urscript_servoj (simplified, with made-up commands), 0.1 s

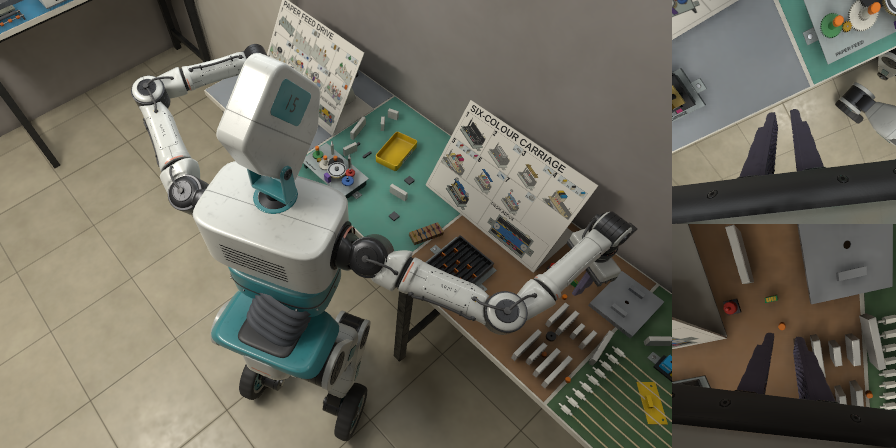R joints 131 99 -112 69 -101 105 17, 276 -709 887, 0 1 -100, -73 -68 -1, 27. L joints 116 49 -107 98 107 -91 2, 470 260 937, 0 0 -100, -69 -72 0, 19. Torso joints 273. Base. Camera -543 -473 2150, 50 27 -82, 40 -92 -6
right: servoj([2.2811, 1.7258, -1.9524, 1.2103, -1.7707, 1.8361, 0.3053])
right: rq_move(200)
left: servoj([2.0256, 0.8568, -1.8747, 1.7049, 1.8663, -1.5806, 0.0392])
left: rq_move(218)
set_torso([0.273])
set_base([0.000, 0.000, 0.0000])

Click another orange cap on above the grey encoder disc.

right: servoj([2.2972, 1.7457, -2.0127, 1.2190, -1.7776, 1.7833, 0.3038])
left: servoj([2.0257, 0.8559, -1.8747, 1.7038, 1.8667, -1.5815, 0.0388])
set_base([0.000, 0.000, 0.0005])
